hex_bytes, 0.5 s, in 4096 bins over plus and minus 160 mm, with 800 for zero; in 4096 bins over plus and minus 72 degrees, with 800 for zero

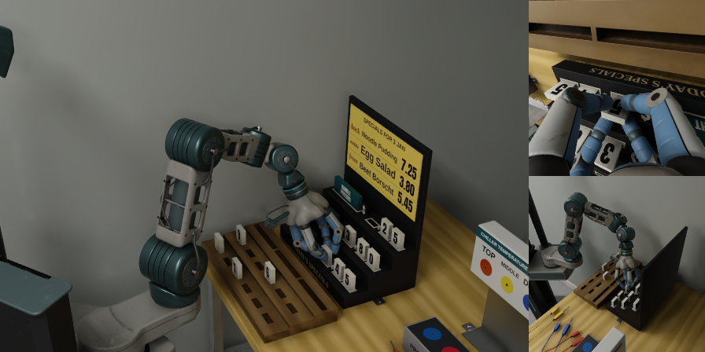R 152 1033 1460, 43 88 -20, 31 7 95, 23, tips 0 -21 157, 20 0 157, 0 21 157, -21 0 157. Base. Camera 1101, 0 49 87, 100 0 0

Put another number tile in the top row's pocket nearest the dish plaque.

7FA8007F1800800800C268007B280585C80080280084980B7B180080E800800800
